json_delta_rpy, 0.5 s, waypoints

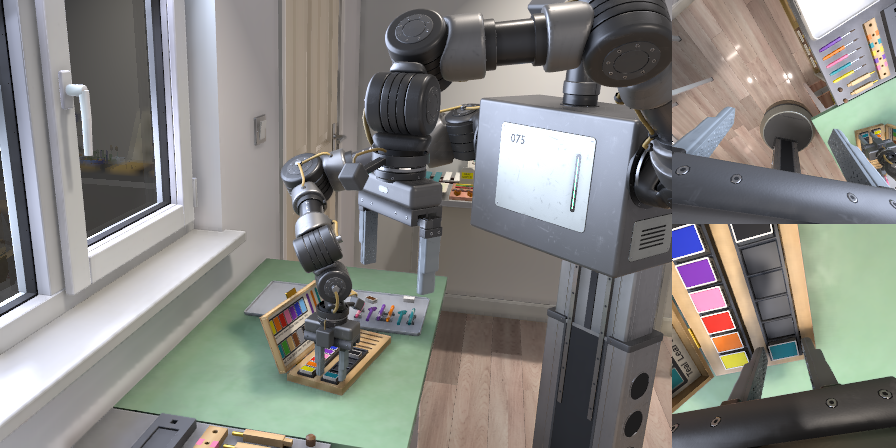R 410 -271 38, 1 0 -100, -53 85 0, 41. L 598 178 457, 0 0 -100, 0 -100 0, 110. Base. Camera 1089 809 756, -51 -81 -29, -85 53 2

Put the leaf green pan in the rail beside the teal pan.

{"right": {"position": {"x": -14.1, "y": -11.0, "z": 24.0}, "rotation": {"roll": 0.0, "pitch": 0.0, "yaw": 2.0}}, "left": {"position": {"x": 0.0, "y": -0.1, "z": 0.0}}}
